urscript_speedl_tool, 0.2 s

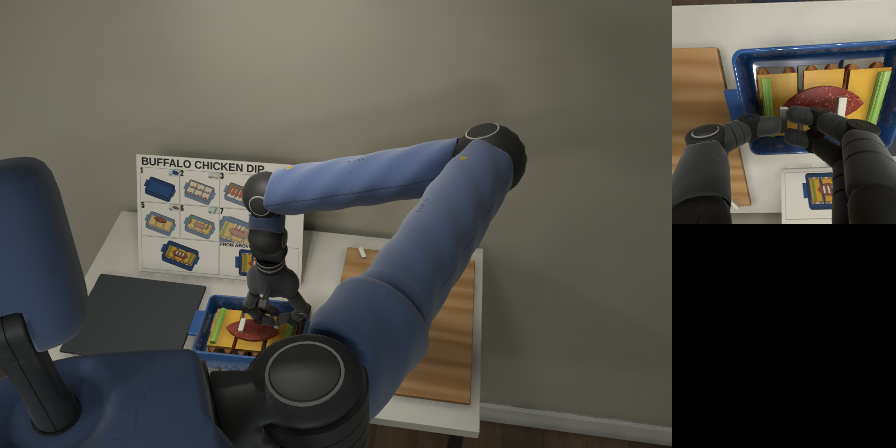R -151 1241 970, 0 100 0, -97 0 25, 4, tips 0 -15 159, 15 12 160, -15 12 160. Camera 1332, -1 70 72, 100 2 0

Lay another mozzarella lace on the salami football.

speedl(in_tool([0.024, 0.109, 0.002, 0.01, -0.01, -0.40]), a=5)
rq_move(255)
set_thumb([0.000, 0.000, 0.000])
set_index([0.000, 0.000, 0.000])
set_middle([0.000, 0.000, 0.000])
